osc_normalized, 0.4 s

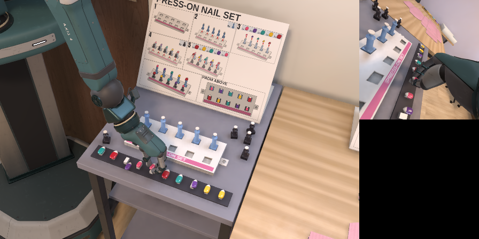R 544 243 20, 0 0 -100, 91 42 0, 7, tips 15 36 125, 24 57 126, 6 58 126. Base. Camera 1100 -26 828, -59 37 -72, 51 86 2

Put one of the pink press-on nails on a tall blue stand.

[-0.167, 0.070, 0.086, 0.026, 0.004, 0.020, 1.00, 0.000, 0.000, 0.000, 0.000, 0.000, 0.000, 0.000, 0.000, 0.000, 0.000, 0.000, 0.000]
